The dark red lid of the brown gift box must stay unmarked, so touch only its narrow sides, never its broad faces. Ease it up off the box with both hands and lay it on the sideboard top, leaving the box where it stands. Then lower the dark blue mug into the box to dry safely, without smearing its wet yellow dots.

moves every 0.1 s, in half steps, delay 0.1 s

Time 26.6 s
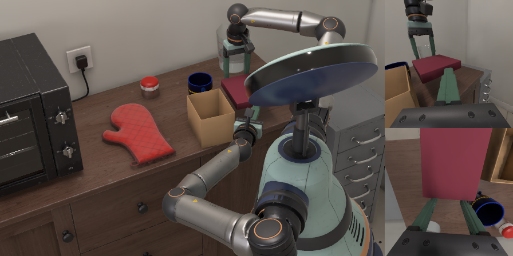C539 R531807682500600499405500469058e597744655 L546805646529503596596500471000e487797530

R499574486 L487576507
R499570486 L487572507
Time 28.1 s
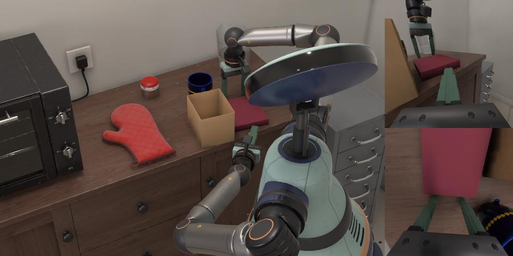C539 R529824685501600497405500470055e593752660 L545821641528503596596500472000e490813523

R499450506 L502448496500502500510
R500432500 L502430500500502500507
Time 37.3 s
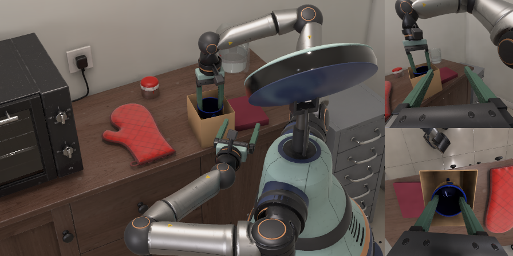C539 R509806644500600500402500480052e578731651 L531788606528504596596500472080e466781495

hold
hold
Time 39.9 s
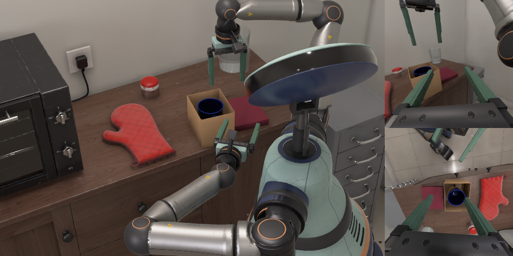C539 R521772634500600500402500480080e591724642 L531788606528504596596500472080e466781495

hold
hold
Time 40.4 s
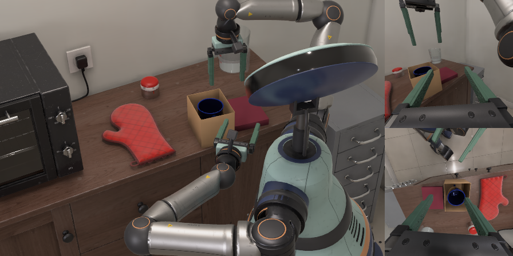C539 R521772634500600500402500480080e591723642 L531788606528504596596500472080e466781495

done
